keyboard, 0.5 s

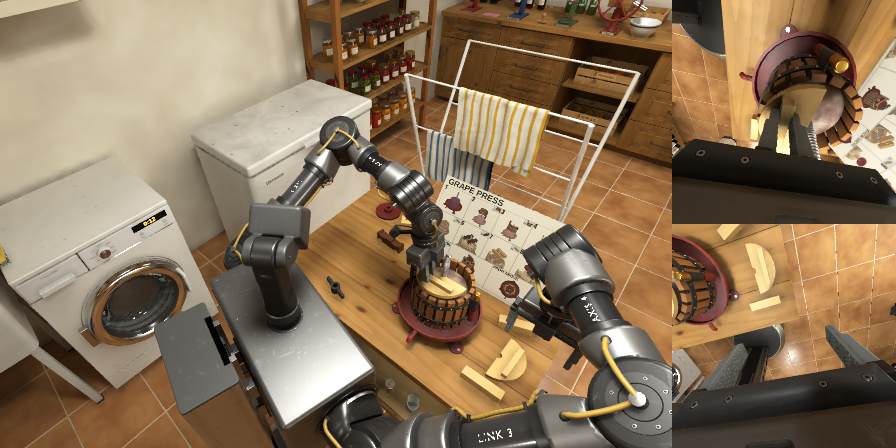R 364 724 401, 0 100 0, 70 0 -71, 110. L 202 830 674, 14 98 -13, 69 0 72, 15. Base. Camera 1825, -4 68 73, 100 6 0

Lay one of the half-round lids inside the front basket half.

L> d4 f8 w2 x15
